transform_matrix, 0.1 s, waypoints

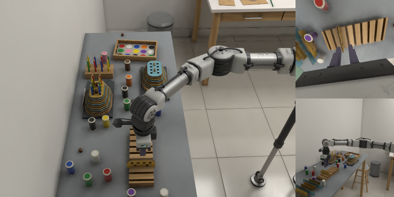R 882 184 124, 2 -3 -100, 2 -100 4, 22. Base. Camera 889 808 1032, -3 -69 -72, -100 4 0
matrix: 1.000 0.020 0.021 0.882 0.021 -0.999 -0.035 0.184 0.020 0.035 -0.999 0.124; gripper: 0.022
base: 0.000 0.000 0.000

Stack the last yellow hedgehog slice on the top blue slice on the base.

matrix: 1.000 0.000 0.007 0.886 0.000 -1.000 -0.014 0.197 0.007 0.014 -1.000 0.107
